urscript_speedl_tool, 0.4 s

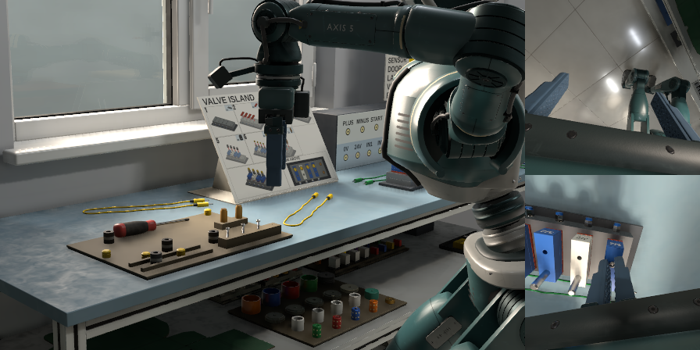R 418 390 2108, 0 100 1, -35 1 -94, 8. L 23 216 1072, 0 100 0, 8 0 100, 110. Base. Camera 475, 0 21 98, 100 -1 0

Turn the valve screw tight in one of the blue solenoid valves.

speedl(in_tool([0.000, 0.000, 0.000, 0.00, -0.01, -0.79]), a=5) # right
rq_move(203) # right
speedl(in_tool([0.000, 0.000, 0.000, 0.00, 0.00, 0.00]), a=5) # left
rq_move(0) # left
set_base([0.000, 0.000, 0.000])
